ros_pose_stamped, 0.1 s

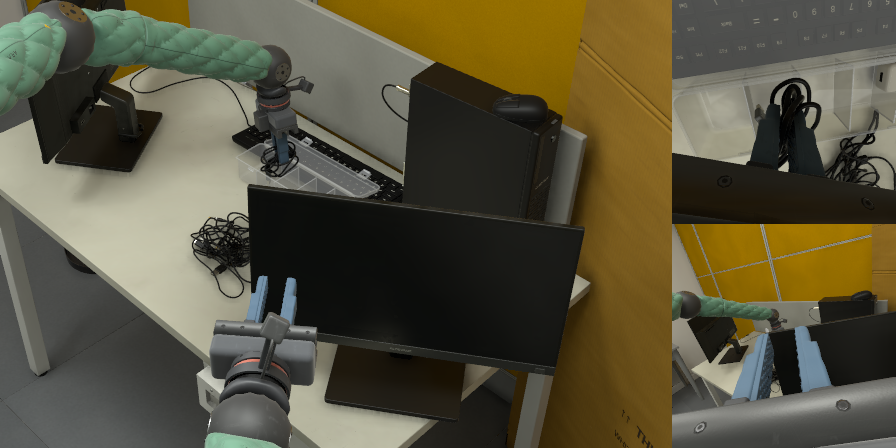R 587 129 555, 10 99 4, 99 -10 0, 22. L 554 1043 85, 10 -9 -99, 44 -89 12, 9. Camera 638 -735 1373, 1 77 -64, 100 -1 1
right_pose: {position: {x: 0.5869, y: 0.1292, z: 0.5551}, orientation: {x: -0.515, y: -0.466, z: -0.534, w: 0.483}}
right_gripper: {position: 0.0217}
left_pose: {position: {x: 0.5540, y: 1.0431, z: 0.0846}, orientation: {x: 0.971, y: 0.229, z: 0.037, w: 0.055}}
left_gripper: {position: 0.0093}

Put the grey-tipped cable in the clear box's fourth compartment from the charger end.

right_pose: {position: {x: 0.5865, y: 0.1289, z: 0.5553}, orientation: {x: -0.515, y: -0.466, z: -0.534, w: 0.482}}
left_pose: {position: {x: 0.5523, y: 1.0454, z: 0.0756}, orientation: {x: 0.981, y: 0.192, z: 0.012, w: 0.018}}
left_gripper: {position: 0.0077}
